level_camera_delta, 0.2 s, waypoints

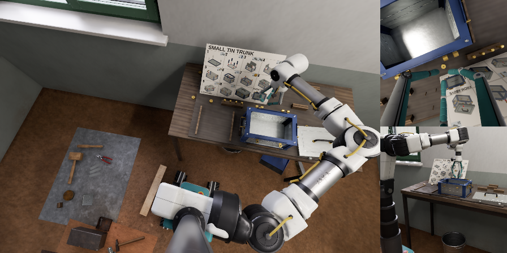R 419 913 506, -1 100 0, -45 0 89, 27, tips 0 -20 200, 17 10 199, -17 10 200. Base. Camera 1050, 0 93 36, 100 1 0

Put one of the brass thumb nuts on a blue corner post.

R502552505500481500499t500500500i500500500m500500500 B500500500
